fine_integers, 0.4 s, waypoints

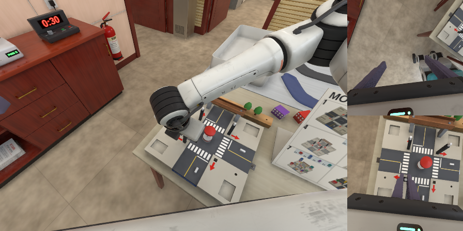R 395 -87 897, 28 -25 -93, -66 -75 0, 11. L 341 334 1163, 0 0 -100, 0 -100 0, 128. Base. Camera 144 -9 1345, 60 -8 -80, -13 -99 0
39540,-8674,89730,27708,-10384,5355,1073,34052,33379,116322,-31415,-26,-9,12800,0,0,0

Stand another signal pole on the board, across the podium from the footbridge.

39778,-8713,88952,27707,-10387,5357,0,34051,33379,116316,-31415,-26,-7,12800,-7,0,0
